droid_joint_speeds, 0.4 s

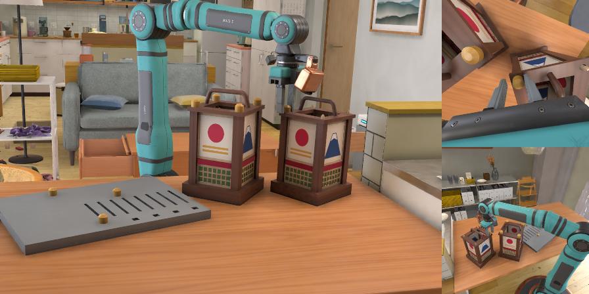R joints -24 -9 104 0 85 7, 522 209 256, 0 0 -100, -30 96 0, 36. Camera 1846 -696 519, -86 45 -24, 46 89 3

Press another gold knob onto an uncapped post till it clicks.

[0.12, 0.01, -0.26, -0.01, 0.26, -0.12, 0.67]
